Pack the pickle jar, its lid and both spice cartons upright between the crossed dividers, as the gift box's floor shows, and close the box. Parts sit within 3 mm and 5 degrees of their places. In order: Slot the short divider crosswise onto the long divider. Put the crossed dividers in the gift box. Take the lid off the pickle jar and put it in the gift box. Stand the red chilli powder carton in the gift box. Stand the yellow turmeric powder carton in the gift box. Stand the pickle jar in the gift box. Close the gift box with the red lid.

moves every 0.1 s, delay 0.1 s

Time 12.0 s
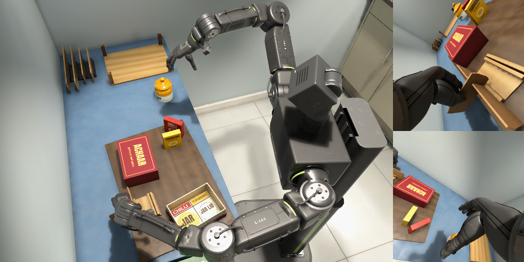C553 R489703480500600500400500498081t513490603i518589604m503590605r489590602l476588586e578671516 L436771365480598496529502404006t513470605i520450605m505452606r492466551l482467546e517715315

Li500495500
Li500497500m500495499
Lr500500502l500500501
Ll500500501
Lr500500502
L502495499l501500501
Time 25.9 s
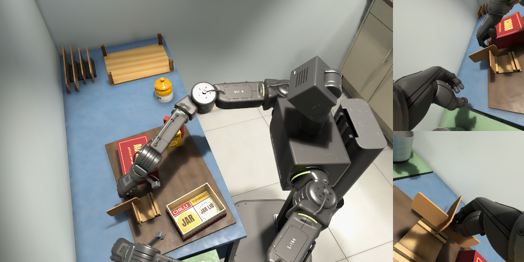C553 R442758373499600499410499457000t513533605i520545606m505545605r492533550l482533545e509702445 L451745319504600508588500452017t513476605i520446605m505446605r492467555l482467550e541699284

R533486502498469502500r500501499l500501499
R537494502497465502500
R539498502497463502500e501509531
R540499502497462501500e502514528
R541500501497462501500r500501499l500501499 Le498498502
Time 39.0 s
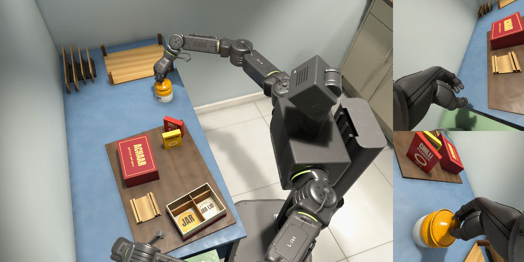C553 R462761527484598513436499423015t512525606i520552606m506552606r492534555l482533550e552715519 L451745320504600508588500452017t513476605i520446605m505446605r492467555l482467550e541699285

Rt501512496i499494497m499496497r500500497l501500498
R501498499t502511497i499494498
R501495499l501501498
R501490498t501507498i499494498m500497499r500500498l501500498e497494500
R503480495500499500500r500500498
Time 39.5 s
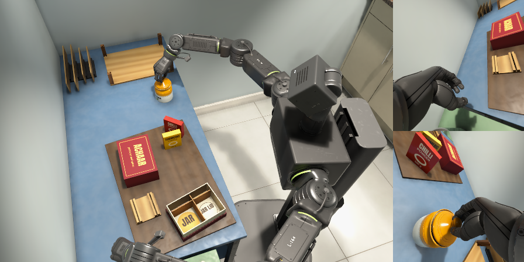C553 R461760527484598513436500423010t513528604i521551605m505551604r492534552l483533547e552715519 L451746320504600508588500452017t513476605i520446605m505446605r492467555l482467550e541699285

R505473487r500500498l500500498
R511472471500498500500
R516478453500497500500r500500498l500500498
R522487438500496500500
R525493428500495500500
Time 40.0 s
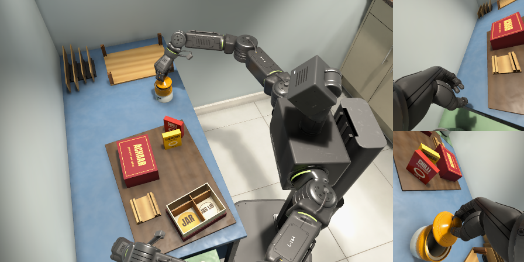C553 R466751514483598513438500421010t512528604i521551605m505550604r492534550l482533545e559712522 L451745320504600508588500452017t513476605i520446605m505446605r492467555l482467550e541699285

R526497423499495500500r500501498l500501499
R527499421499495500500
R527500421499495500500
R527500421499495499500
R527500421499494499500e491498498
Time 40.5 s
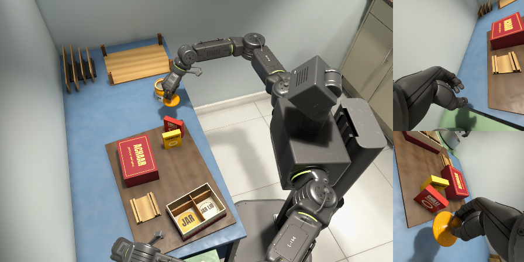C553 R476751483482598512444500417010t512528604i521551605m505550604r492534548l482534544e565711524 L451745320504600508588500452017t513476605i520446605m505446605r492467555l482467550e541699285

R527499421499494500500e485497497
R527499421499494500500
R527499421499495500500
R527499421499495500500
R527499422499495500500
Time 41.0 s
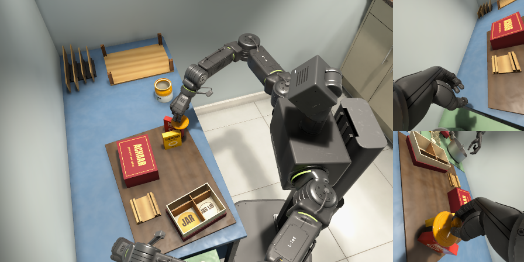C553 R487751450482598511450500413010t512528604i521551605m505550604r492534548l482534544e556711521 L451746320504600508588500452017t513476605i520446605m505446605r492467555l482467550e541699285

R527500422499495500500
R527499422499495500500e449502471
R527499423499495500500e445499462
R527499423499494500500
R527499423499494499500
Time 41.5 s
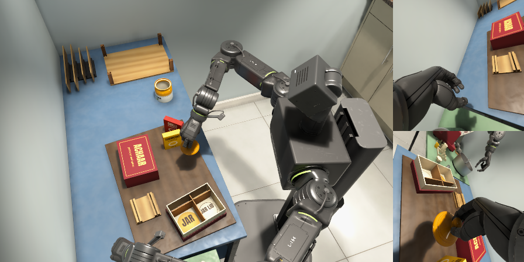C553 R498751418481598509456500410010t512528604i521551605m505550604r492534548l482534544e535711508 L451746319504600508588500452017t513476605i520446605m505446605r492467555l482467550e541699285

R527499423499495500500
R527499423499495500500i498494498m500499500r500501499l500501499
R527500424499495500500e456500428
R526500426499495500500e463492426
R524503431499495500500e472487429
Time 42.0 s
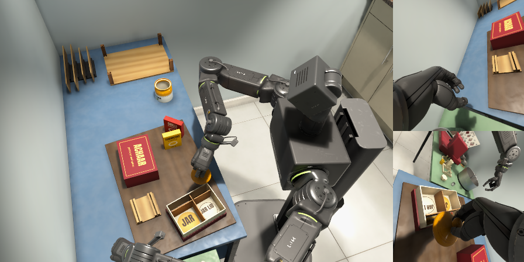C553 R508751386481598508463500407010t512528604i520551605m505551605r492535547l482535543e515711479 L451746319504600508588500452017t513476605i520446605m505446605r492467555l482467550e541699285

R520511445e481495442
R514519461499497500500e490505460
R508523480e496513477
R504520492e498513491
R502513499
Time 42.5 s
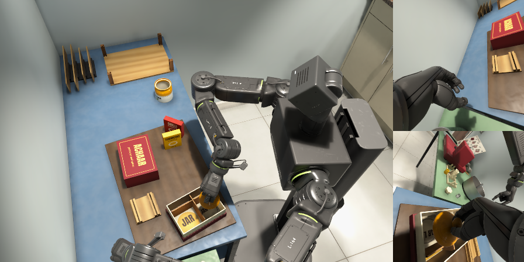C553 R514759370481598506466500406010t512528604i520551605m505551605r492535547l482535543e510712462 L451746319504600508588500452017t513476605i520446605m505446605r492467555l482467550e541698285

hold
hold
hold
hold
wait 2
R501499502
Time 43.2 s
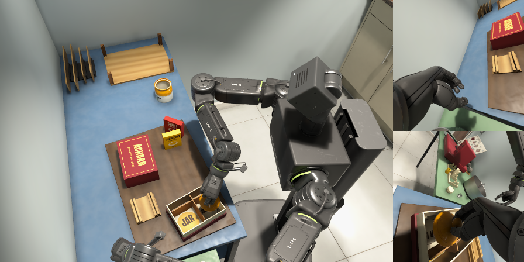C553 R514760370481598506467499406010t512528604i520551605m505551605r492535547l482535543e510713462 L451746319504600508588500452017t513476605i520446605m505446605r492467555l482467550e541699285

R501499503
hold
hold
R501500502
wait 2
R501499501
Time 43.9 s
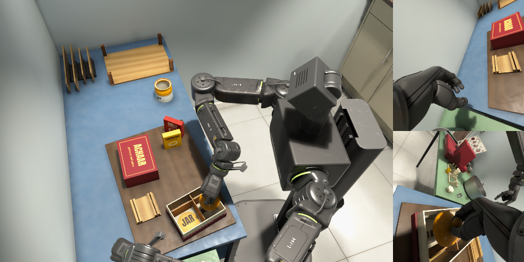C553 R514760370481598506467499406010t512528604i520551605m505551605r492535547l482535543e510713463 L451746319504600508588500452017t513476605i520446605m505446605r492467555l482467550e541699285

R501500501499500500500
R500503501497500500500
R500509501496500499500
R500518501
R500526501
R501531501499500500500
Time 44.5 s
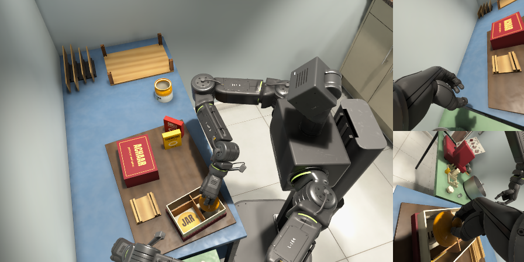C553 R514764370482598503467496406010t512528604i520551605m505551605r492535547l482535543e510718464 L451746319504600508588500452017t513476605i520446605m505446605r492467555l482467550e541699285

R501533501
R502531501
R502527501
R502519501e503511499
R501512501e502506500
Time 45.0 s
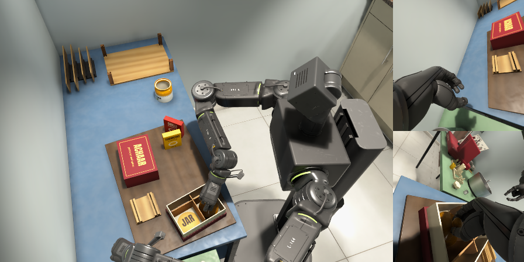C553 R514776370482598502467496406010t512528604i520551605m505551605r492535547l482535543e512727465 L451746319504600508588500452017t513476605i520446605m505446605r492467555l482467550e541699285

Re501501500
hold
hold
hold
Rt501506499i499495499
Rt500502500i500498500m500499500
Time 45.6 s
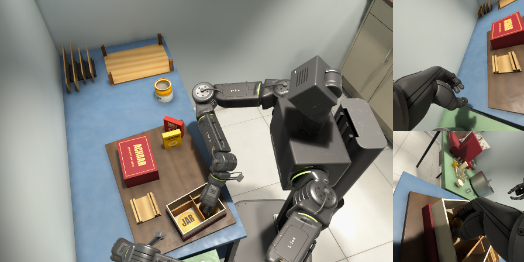C553 R514779370482598502467496406010t512528604i520551605m505551605r492535547l482535543e512727465 L451746319504600508588500452017t513476605i520446605m505446605r492467555l482467550e541699285

Rt500499500i500501500m500501500
hold
Rt500498500i500502500m500502500
Rt500498500i500502500m500503500
Rt500495500i500506500m500506500r500500501l500500501
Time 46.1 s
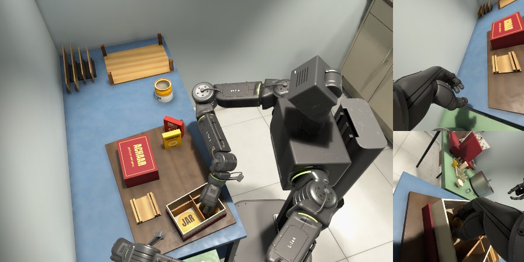C553 R514779370482598502467496406014t512526604i520553606m505552605r492535547l482535543e512727465 L451746319504600508588500452017t513476605i520446605m505446605r492467555l482467550e541699285

Rt501490500i500509500m500509500r500500503l500500502
Rt501492500r500499503l500499503
Rr500499506l501498505
Rl500499503
Rl500500503
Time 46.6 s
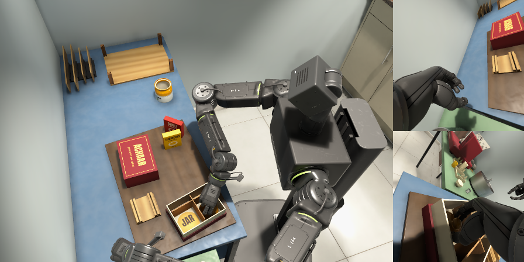C553 R514779370482598502467496406033t512517604i520562606m505562605r492534552l482533547e512727465 L451746319504600508588500452017t513476605i520446605m505446605r492467555l482467550e541699285

R501499501l500500501
R501494501r500500502l500500501
R501487501l500500501
R501472501
R501458501l501499501
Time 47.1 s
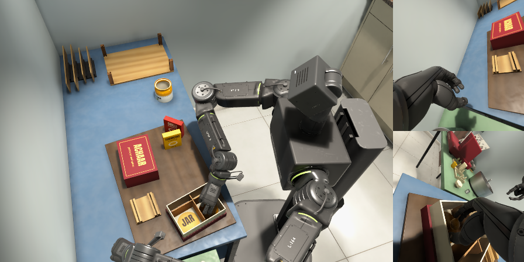C553 R514775370482598502467496406033t512516604i520562606m505562605r492534555l482533549e512725465 L451746319504600508588500452017t513476605i520446605m505446605r492467555l482467550e541699285

R501453501
R501457501e496469501
R501471501e498480499
Re499489500
hold
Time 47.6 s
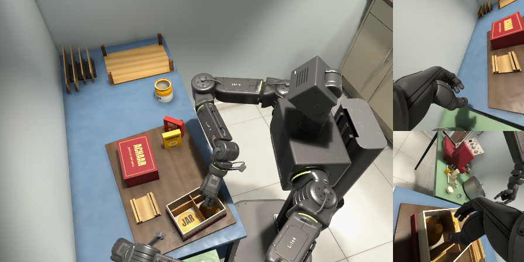C553 R514760370482598502466496406033t512516604i520562606m505562605r492534556l482532550e510715465 L451746319504600508588500452017t513476605i520446605m505446605r492467555l482467550e541699285

hold
hold
R498499510t500499500i500501500m500502500
R493499522500501499500
R486498541499501498500
R479497557499502497500t500499500
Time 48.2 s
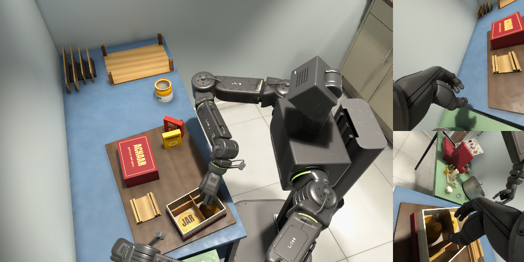C553 R511760376483598502466496406035t512516604i520563606m505564605r492534556l482532550e512715471 L451746319504600508588500452017t513476605i520446605m505446605r492467555l482467550e541699285

R475497569499502496500e531491570
R473497575500502496500
R473497576500502496500
R473496577500502496500
R472496577499503496500
